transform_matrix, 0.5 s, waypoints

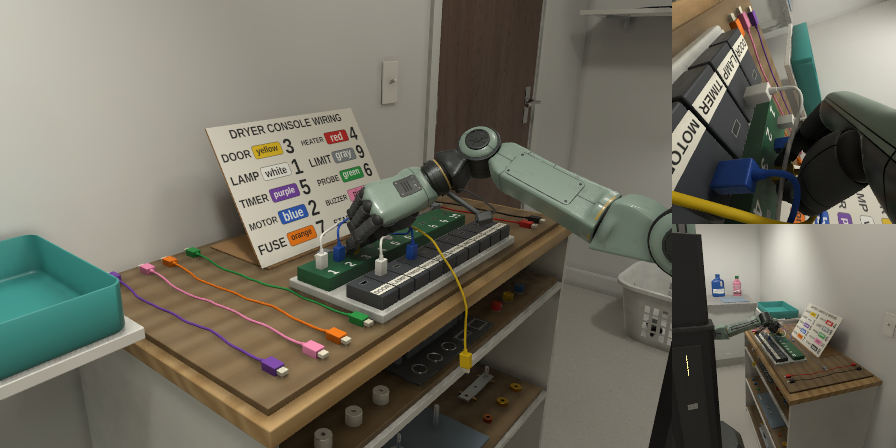R 155 -596 921, 5 -63 -77, 96 -17 21, 0, tips 10 46 146, 22 73 151, 8 54 75, -14 52 68. Base. Camera 884 -50 1267, -73 -60 -32, -63 77 0
matrix: 0.265 0.963 0.051 0.155 0.756 -0.174 -0.631 -0.596 -0.599 0.206 -0.774 0.921; gripper: 0.000; thumb: 0.010 0.046 0.146; index: 0.022 0.073 0.151; middle: 0.008 0.054 0.075; ring: -0.014 0.052 0.068
base: 0.000 0.000 0.000

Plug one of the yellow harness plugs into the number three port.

matrix: 0.259 0.965 0.046 0.154 0.764 -0.175 -0.621 -0.597 -0.591 0.196 -0.782 0.910; thumb: 0.024 0.075 0.134; index: 0.027 0.037 0.135
